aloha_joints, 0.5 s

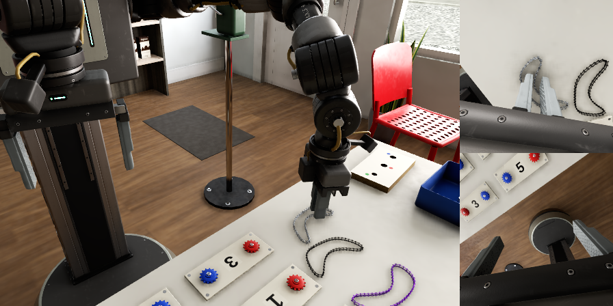R joints 134 -1 -138 98 -37 38 -157, 523 -72 209, 0 0 -100, -27 -96 0, 110. L joints 99 24 -126 68 -63 19 15, 631 307 20, 0 0 -100, 86 -51 0, 13. Torso joints 722. Camera 935 -134 452, -69 51 -51, 60 80 0
[1.723, 0.424, -2.193, 1.189, -1.093, 0.332, 0.265, 0.12, 2.346, -0.010, -2.407, 1.714, -0.645, 0.661, -2.734, 1.00, 0.722]

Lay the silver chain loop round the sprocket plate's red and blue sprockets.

[1.708, 0.420, -2.198, 1.172, -1.082, 0.331, 0.249, 0.12, 2.345, -0.011, -2.408, 1.714, -0.645, 0.661, -2.734, 1.00, 0.722]
